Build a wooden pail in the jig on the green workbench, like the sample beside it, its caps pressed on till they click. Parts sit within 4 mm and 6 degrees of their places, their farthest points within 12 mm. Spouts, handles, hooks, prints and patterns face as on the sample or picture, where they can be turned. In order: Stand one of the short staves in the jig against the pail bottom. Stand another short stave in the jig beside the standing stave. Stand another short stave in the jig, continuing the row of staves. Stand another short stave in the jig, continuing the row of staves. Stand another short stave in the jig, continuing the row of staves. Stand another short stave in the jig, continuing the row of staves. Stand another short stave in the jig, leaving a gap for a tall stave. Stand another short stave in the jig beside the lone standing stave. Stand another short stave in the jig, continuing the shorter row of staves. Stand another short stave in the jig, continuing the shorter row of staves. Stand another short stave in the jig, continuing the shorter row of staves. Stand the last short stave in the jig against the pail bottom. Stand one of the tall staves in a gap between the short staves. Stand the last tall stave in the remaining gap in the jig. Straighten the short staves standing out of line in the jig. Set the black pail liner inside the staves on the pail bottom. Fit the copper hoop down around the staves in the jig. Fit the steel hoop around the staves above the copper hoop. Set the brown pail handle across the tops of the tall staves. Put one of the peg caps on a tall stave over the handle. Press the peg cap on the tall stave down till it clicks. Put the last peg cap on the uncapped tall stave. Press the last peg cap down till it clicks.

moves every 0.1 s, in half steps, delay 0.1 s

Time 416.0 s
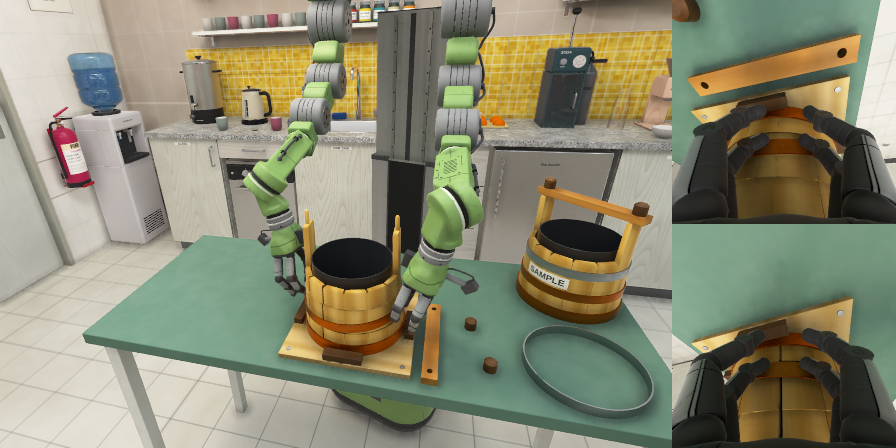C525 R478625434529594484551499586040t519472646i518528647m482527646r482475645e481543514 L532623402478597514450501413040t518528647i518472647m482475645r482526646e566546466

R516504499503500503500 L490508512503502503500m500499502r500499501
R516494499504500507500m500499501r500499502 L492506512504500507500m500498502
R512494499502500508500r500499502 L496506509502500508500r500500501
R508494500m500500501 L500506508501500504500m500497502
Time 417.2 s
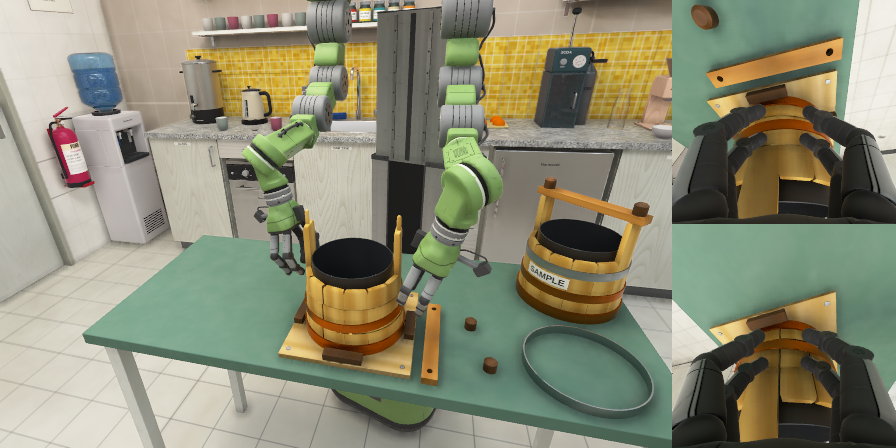C525 R476609435525596485551500586040t519472646i518528647m482528647r482472647e482542519 L535609401474595514450499414040t518528647i518472647m482472647r482527647e568544467

R498468502 L500466502
hold
R500498500 L500498502
hold
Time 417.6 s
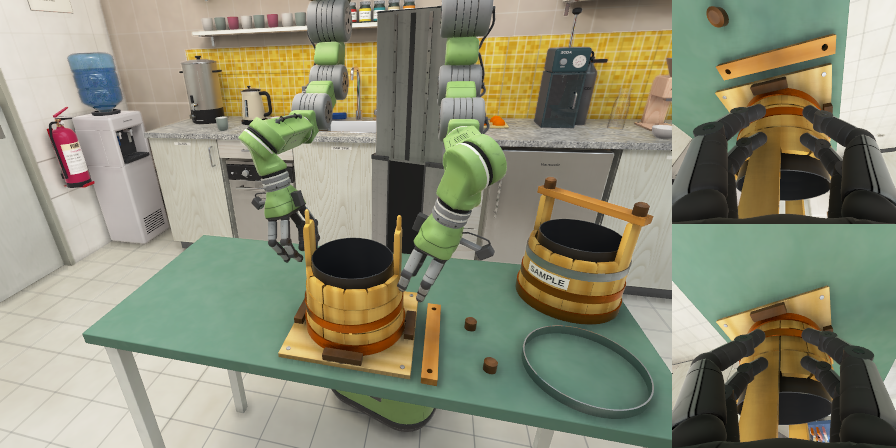C525 R476603436525596486551500586040t519472646i518528647m482528647r482472647e482541519 L535603401474595515450500414040t518528647i518472647m482472647r482528647e568540467

hold
L499498504
R499496506
R499494506
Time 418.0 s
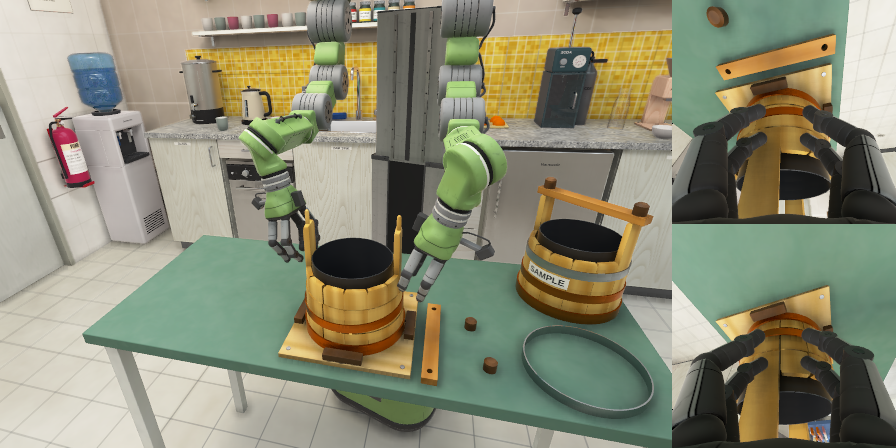C525 R476603436525596486551500586040t519472646i518528647m482528647r482472647e482540519 L535603401474595515450500414040t518528647i518472647m482472647r482528647e568540467

hold
hold
L500498502
R501498504
R501500504 L501500504
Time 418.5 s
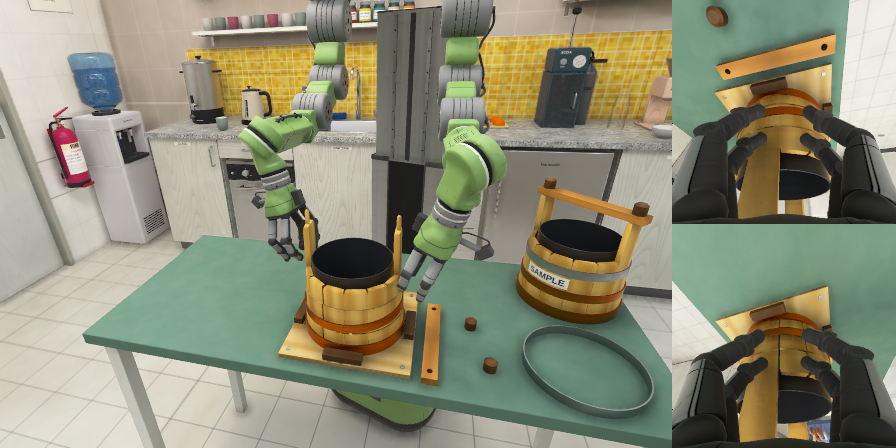C525 R476603436525596486551500586040t519472646i518528647m482528647r482472647e482540519 L535603401474595515450500414040t518528647i518472647m482472647r482528647e568540467

R506520501e501496496 L501518504
R512540497 L501540504
R516548497 L497548507
R518544496 L494542510
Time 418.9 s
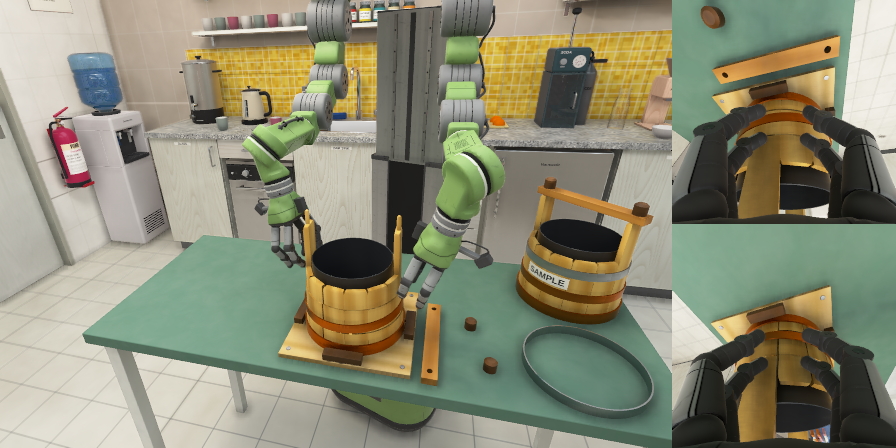C525 R478608435525596486551499586040t519472646i518528647m482528647r482472647e483540519 L535609401474595515450500414040t518528647i518472647m482472647r482528647e568541467

R514532497 L492530510
R510522498498500498500 L492522508
R508518500 L493518506
R506520501 L495516505
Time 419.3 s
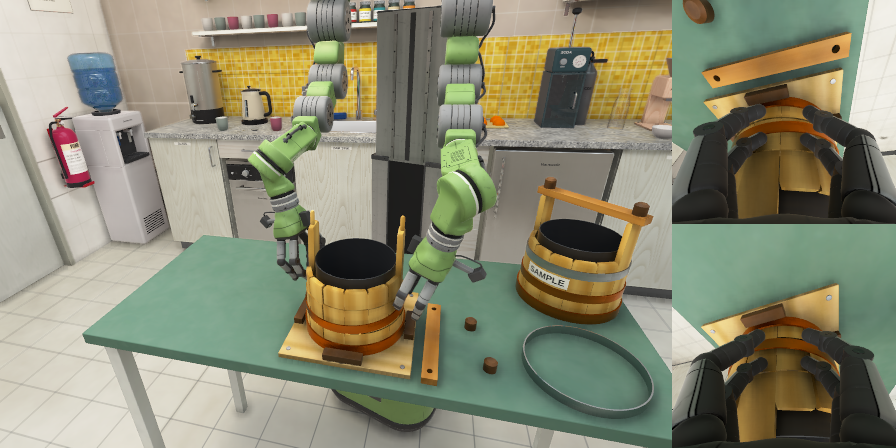C525 R480615434526596485551500586040t519472646i518528647m482528647r482471646e483542518 L534616402474595515450500414040t518528647i518472647m482472647r482528647e568544468

R506520501 L499516504
R506520501 L501518504
R506520501m500500499 L501522504
R506522501r500502501 L500522502
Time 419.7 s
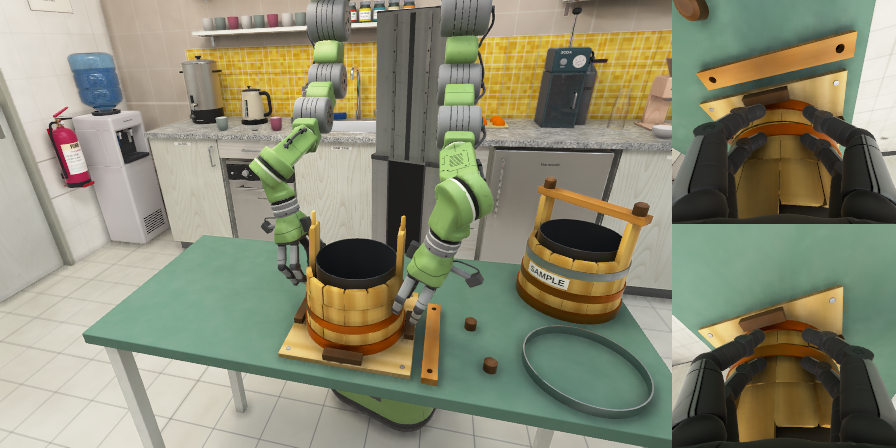C525 R480618434526595485551500586040t519472646i518528647m482528647r482471646e483543517 L533619403474595515450500414040t518528647i518472647m482472646r482528647e568544467

R506520501 L500522502
R509524502r500503501 L501524504500500498500r500501500
Rm500499501 L501524504
Lm500502501
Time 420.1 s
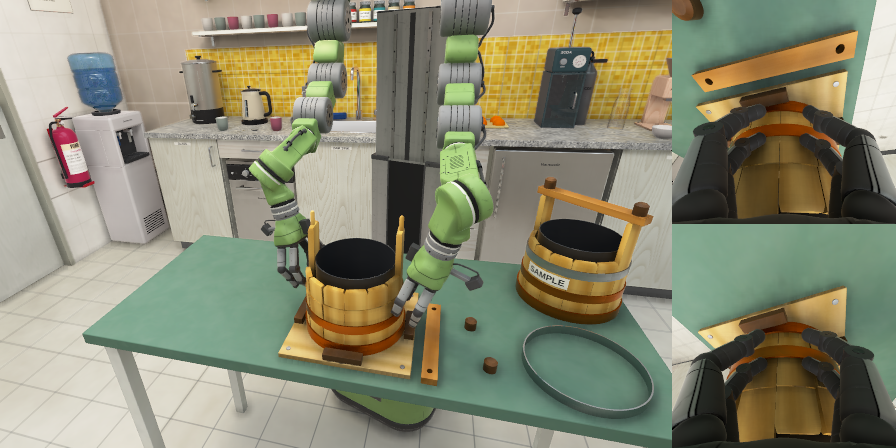C525 R480619434526595483551501586040t519472646i518528647m482529645r482471646e483543516 L533620403473595514450499414040t518528647i518472647m482471646r482527646e567545466

R509520502 L502520502r500501501
R507516503r500503501 L504516501
R503508505m500498501 L508508500r500501502
R500496508m500498501 L512494497
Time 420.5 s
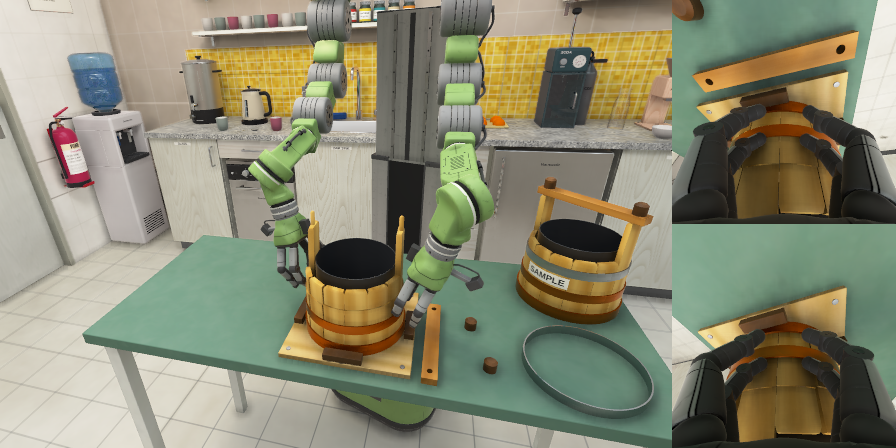C525 R480619434526595483551501586040t519472646i518528647m482529646r482471646e483543516 L533620402473595515450500414040t518528647i518472647m482471646r482528646e567545466

R494466511m500498501r500503501 L514464497
R490432512m500498501 L515428495
R490420512m500499500r500499500 L512420499r500499500
R495434513m500500499 L507434505m500499500
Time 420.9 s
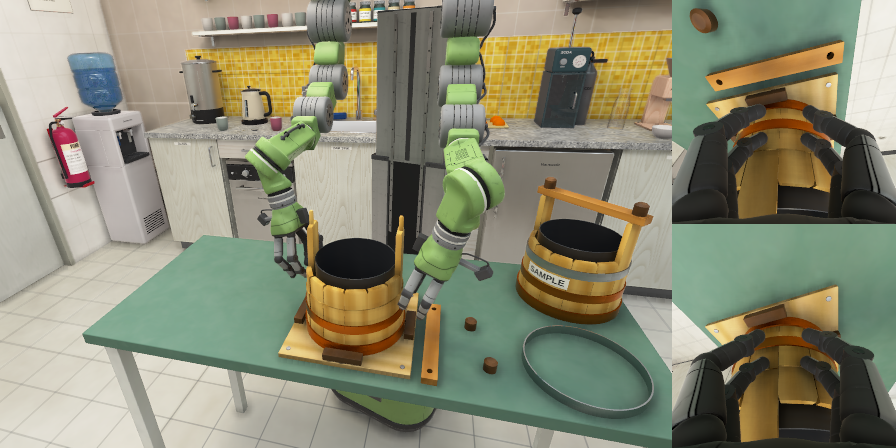C525 R478610435526595485551500586040t519472646i518528647m482527647r482474647e483542519 L536611400474595515450500414040t518528647i518472647m482473647r482529647e569543467

R496462509m500501499 L501462504r500499499
L500486500
hold
hold
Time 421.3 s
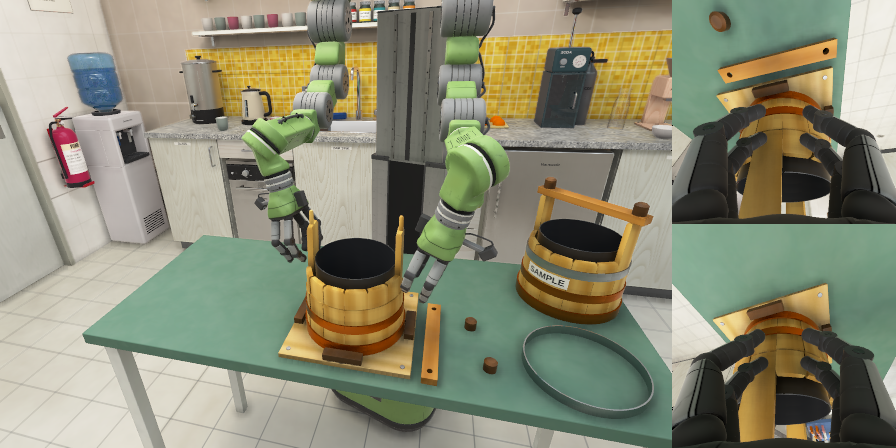C525 R477604436526595485551500586040t519472646i518528647m482528646r482472647e483540520 L537604401474596515450500414040t518528647i518472647m482472647r482528647e569541467

R500498502
hold
L499494506
R501498504 L500492508
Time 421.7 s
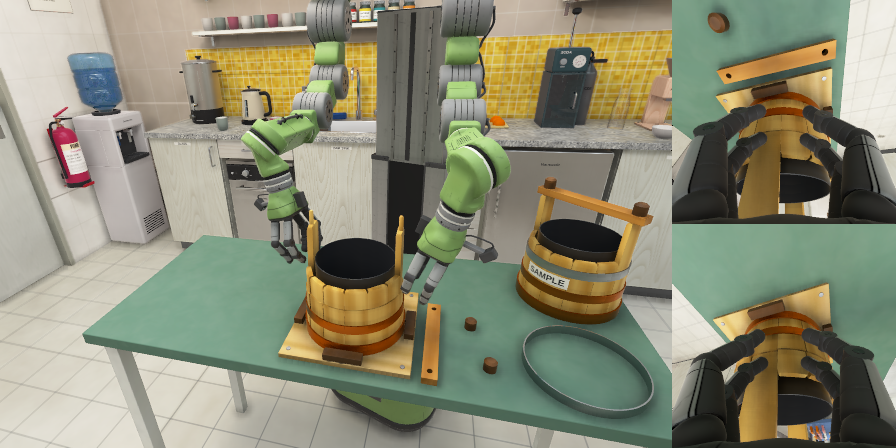C525 R477604436526595485551500586040t519472646i518528647m482528646r482472647e483540520 L537604401474596515450500414040t518528647i518472647m482472647r482528646e569541467

R500498502 L499494506
L499498504
hold
hold
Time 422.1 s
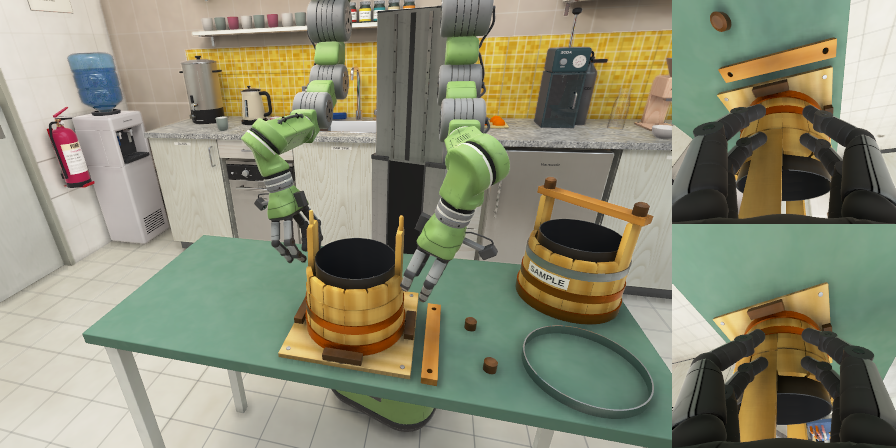C525 R478604436526595485551500586040t519472646i518528647m482528646r482472647e483540519 L537604401474596515450500414040t518528647i518472647m482472647r482528646e569541468

hold
hold
hold
R500522502 L499522504
R500550502 L499548504
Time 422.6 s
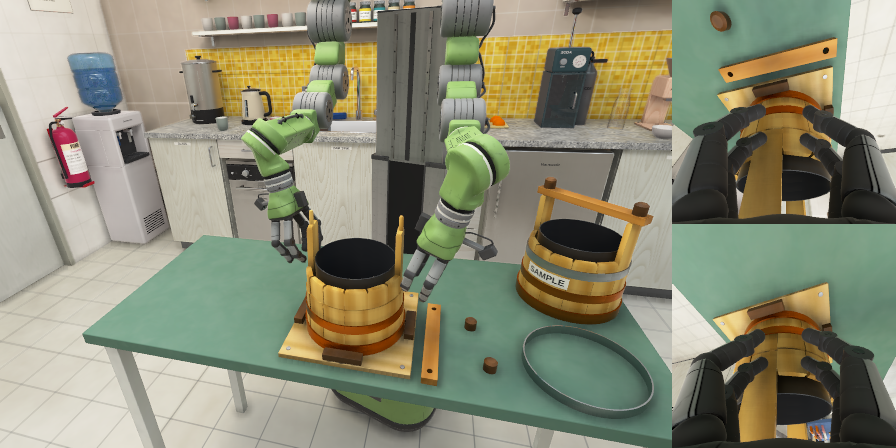C525 R478604436526595485551500586040t519472646i518528647m482528646r482472647e483540520 L537604401474596515450500414040t518528647i518472647m482472647r482528646e569541468

R500572502 L498570502
R500576502 L498576500
R502564502 L497566505
R506544499 L493544508
